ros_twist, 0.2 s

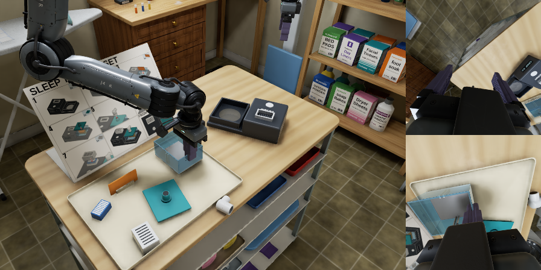R 284 -260 62, 0 0 -100, 78 -62 0, 2. L 557 319 226, 0 0 -100, 0 -100 0, 94. Base. Camera 416 -949 742, -10 75 -65, 99 15 1

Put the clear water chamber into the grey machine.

right_twist: {linear: {x: 0.018, y: 0.034, z: 0.139}, angular: {x: 0.00, y: -0.01, z: -0.13}}
right_gripper: {position: 0.000}
left_twist: {linear: {x: 0.000, y: 0.000, z: 0.000}, angular: {x: 0.00, y: 0.00, z: 0.00}}
left_gripper: {position: 0.094}
cmd_vel: {linear: {x: 0.000, y: 0.000}, angular: {z: 0.00}}
